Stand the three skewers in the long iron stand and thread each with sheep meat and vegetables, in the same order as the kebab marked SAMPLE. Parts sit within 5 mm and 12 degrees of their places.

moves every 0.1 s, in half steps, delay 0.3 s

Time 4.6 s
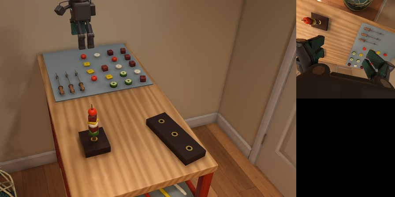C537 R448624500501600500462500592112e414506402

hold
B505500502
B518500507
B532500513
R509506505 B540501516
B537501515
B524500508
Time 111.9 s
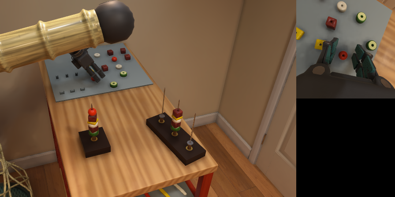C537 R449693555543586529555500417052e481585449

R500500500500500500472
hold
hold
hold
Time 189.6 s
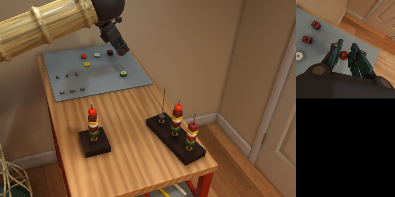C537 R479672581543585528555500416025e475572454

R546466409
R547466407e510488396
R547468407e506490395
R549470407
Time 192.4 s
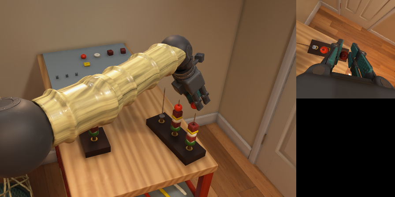C537 R549645444543586529555500416025e454583330

hold
hold
hold
hold
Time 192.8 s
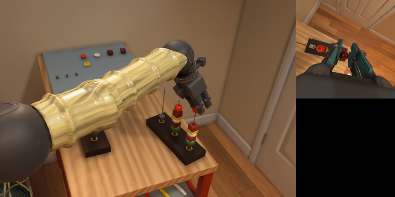C537 R549646444543586528555500416025e454583330

R498498504
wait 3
R499508502
R498516504
R498526504
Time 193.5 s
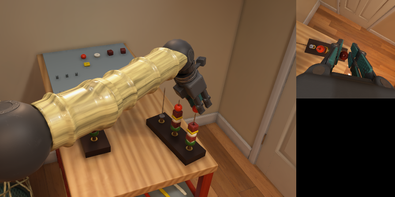C537 R549646444543586528555500416025e454583331

R499532502
R499542502
R499546502
R499538502
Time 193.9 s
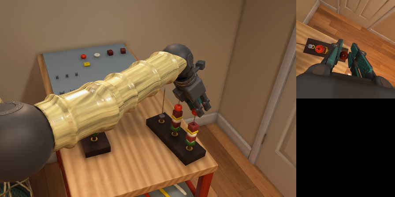C537 R549651445543586528555500416025e455584331

R498522499
R498510499
hold
hold
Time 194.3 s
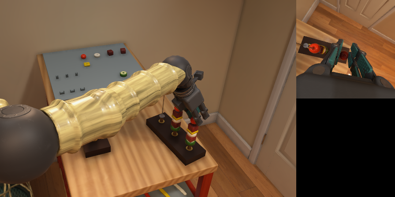C537 R549659445543586528555500416025e456586332

hold
R497498501500500500526
hold
hold
R499500502
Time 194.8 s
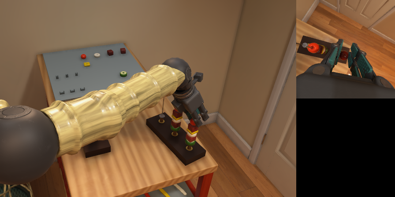C537 R549660445543586528555500416030e456586332

R496488498
R491464496
R480440507
R465424527
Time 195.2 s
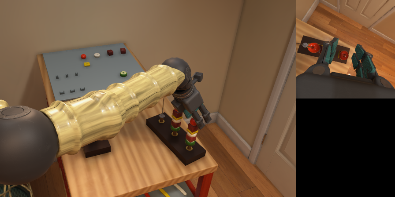C537 R549659444543586528555500416051e456586331

R454430555
R449450578
R446472595e529464551
R446486601e534468559
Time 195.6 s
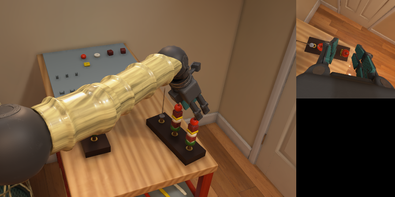C537 R544647448543585528555500416051e454581331

R446494601
R447500599
R448506602
R448510602
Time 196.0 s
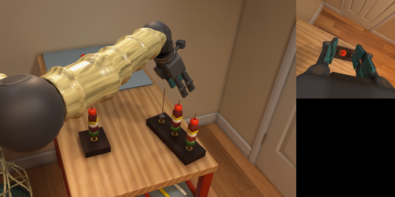C537 R531641470543586528555500416051e461574344

R448514600
R450516601
R450520601e532484595
R451524599e531490595
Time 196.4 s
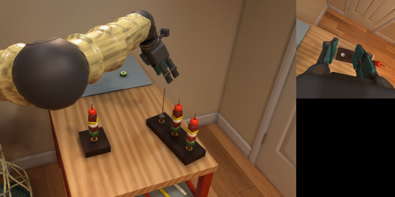C537 R521643489543586528555500416051e468566361

R454526598e527492597
R454526598500498500500e523494602
R452530597e520498603
R452534597e518504604
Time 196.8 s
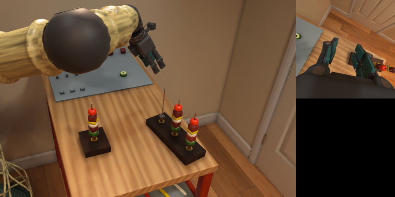C537 R511648510543586528555500416051e475563382

R454536596e515508606
R455540594e513514607
R456544592
R456548592
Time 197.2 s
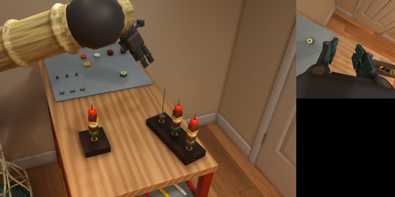C537 R501655532543586528555499417051e478563405

R457552588
R459560585
R464566578
R469570565
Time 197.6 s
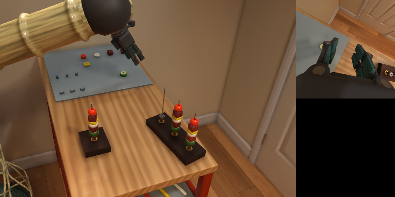C537 R490666554543586528555499417051e480568428

R477562547
R487546527
R495526511
R499512502
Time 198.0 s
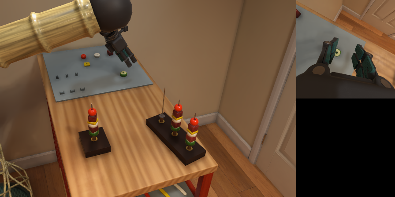C537 R484679567543586528555499417051e479576446

R500502500
hold
hold
hold
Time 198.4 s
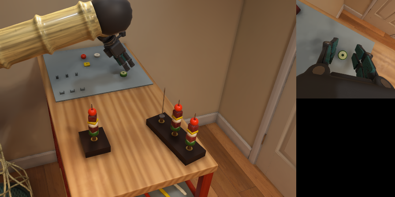C537 R483684570543586528555500417051e479579449

R501500498
R500500496
hold
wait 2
R499514502
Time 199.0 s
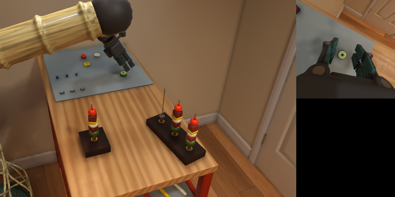C537 R483684569543586528555500417051e479579448

R499528502
R500536500
R500534500
R498526499
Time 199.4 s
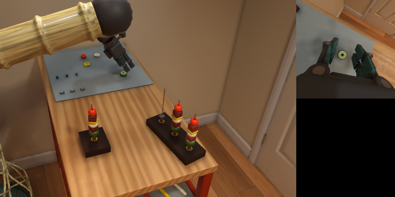C537 R483687569543586528555500417051e480581449

R498516499
R500506500
hold
R500500500500500500477
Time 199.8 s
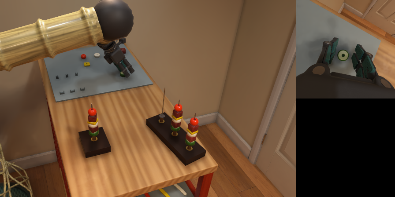C537 R483693569543586528555500417052e480584450

hold
hold
hold
hold
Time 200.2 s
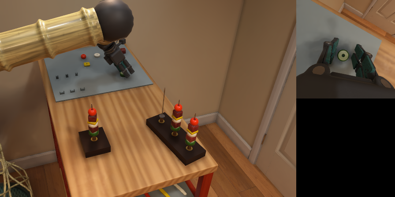C537 R483693569543586528555500417032e480584450

R500500500500500500495
hold
hold
R501478498
R504454491
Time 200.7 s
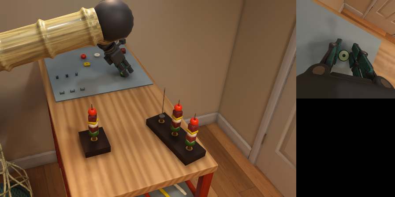C537 R483693569543586528555500417031e480584450

R514432467
R525426443
R537428426
R540436419
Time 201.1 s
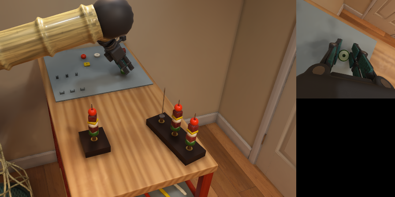C537 R484685566543586528555500417031e480579445

R540440417e502470399
R542444413
R544448408
R544450408
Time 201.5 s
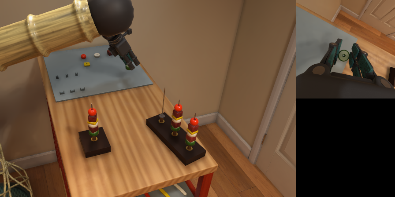C537 R493669547543586529555500417031e481570425

R543452410
R543454410
R544458408
R545458406
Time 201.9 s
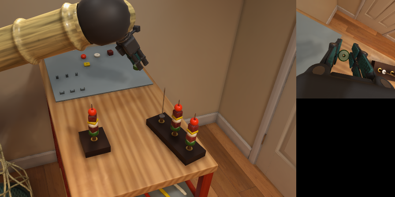C537 R502659530543586529556500417031e479565402

R545462406e476504400
R545464406e475510403
R547468405e471512406
R547474405e469514412
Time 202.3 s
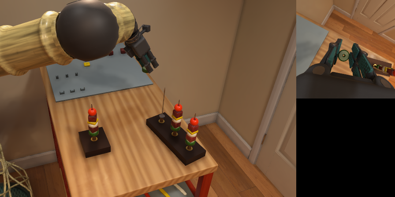C537 R512650507543586529556500417031e474564379

R543482410e470520419
R540492419e473520428
R529502440e482520449
R517508464
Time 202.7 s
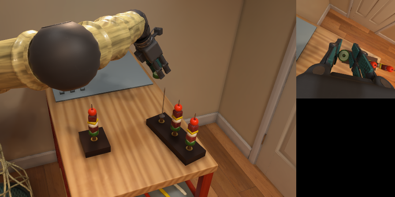C537 R522645487543586529556500417031e468567359

R508506486
hold
R499498502
hold
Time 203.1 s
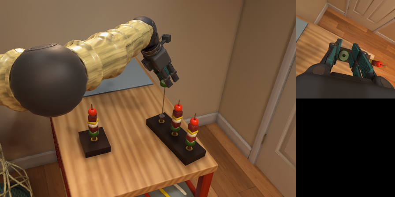C537 R526646480543586528555500417031e465570352

R498500499
R497508501
R498518504
R499526502
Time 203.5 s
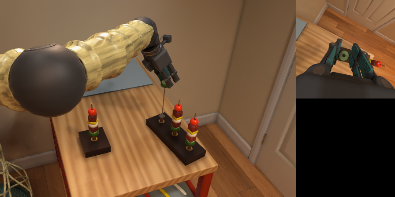C537 R526646480543586528555500417031e465570352

R498536504
R499564502
R500590500
R500598500
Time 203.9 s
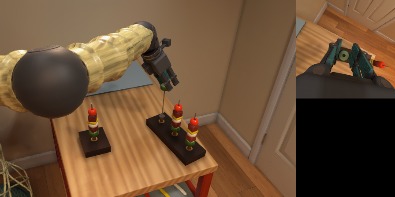C537 R526651480543586528555500417031e466572353

R498592499
R498576499
R498558499e512530507
R498538499e509522506
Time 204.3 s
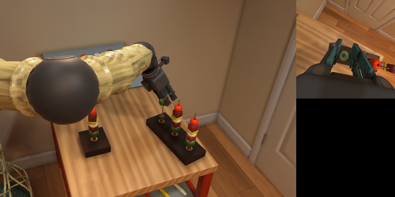C537 R526671480543586528555500417031e470578356

R498524499e505512504
Re503506503
R499502502
hold
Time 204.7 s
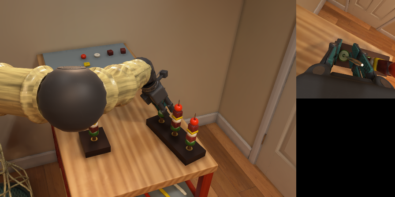C537 R526681480543586528555500417031e472583357

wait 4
R499498502
hold
hold
R497498501
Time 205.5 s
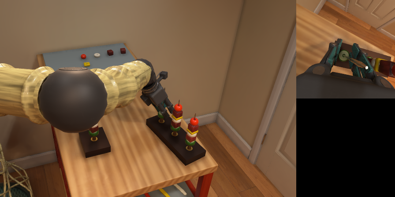C537 R526681480543586528555500417031e472583357

hold
R499500502500502500520
hold
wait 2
R494486498
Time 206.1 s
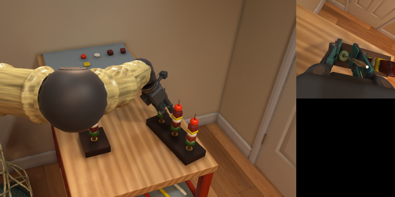C537 R526681480543586528555500416041e472583358

R491466496
R485438494
R481412492
R478396502500504500500
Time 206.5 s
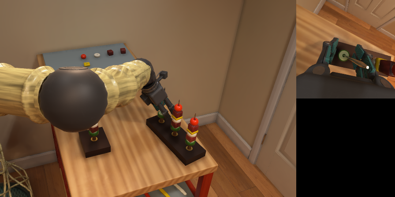C537 R525679480543586528555500416051e471582356

R475394514
R471402534497504501500e491456516
R470412553497506501500
R467428571499506502500
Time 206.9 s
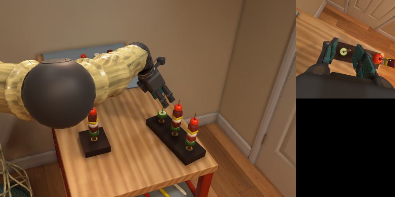C537 R521658480544585528553500415051e466573353

R464444587500506500500
R463462597
R465476602500504500500
R467488603500506500500
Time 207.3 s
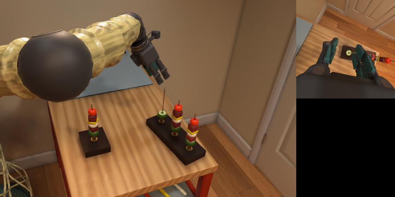C537 R515643491544586526550500413051e468563364

R468498604500506500500e521480608
R468506604500504500500
R470512605500504500500
R470518606501504498500
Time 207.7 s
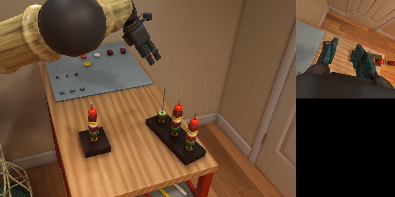C537 R507638513545586523546500411051e472555387

R470522606503504499500
R471524603502504501500
R474526600500504500500
R474528600501504498500
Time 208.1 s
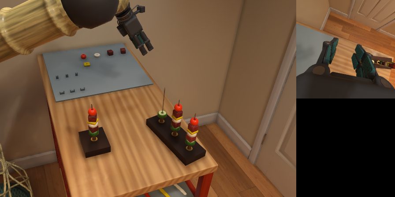C537 R500642539546586522543499410051e474554412

R474534600501506498500
R474536600e494530605
R475538598503504499500
R477538599503504499500
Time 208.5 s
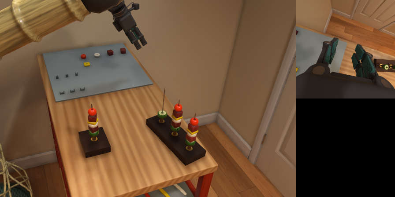C537 R495648558547586520540499408051e473557436

R477540599501504498500
R477542599501504498500
R478544597501504498500
R479546595502506501500
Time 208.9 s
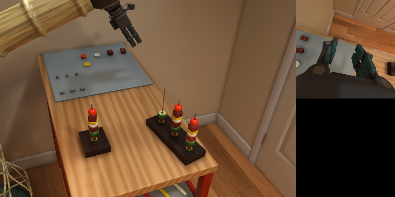C537 R489656579548586518537500407051e470564459

R479548595
R479550593501504498500
R480552591501504498500
R479552589501504498500
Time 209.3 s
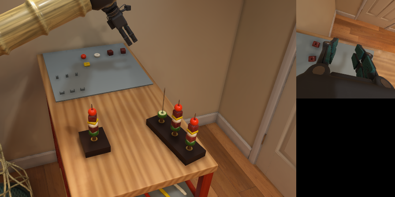C537 R484667603548586516532500405051e464575480

R482552581501504498500
R487544564503504497500
R492532540
R497518518
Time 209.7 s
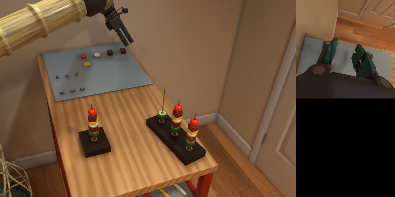C537 R479679622548586514529499404051e453589500

R502506505
hold
R500500500500500500500
hold
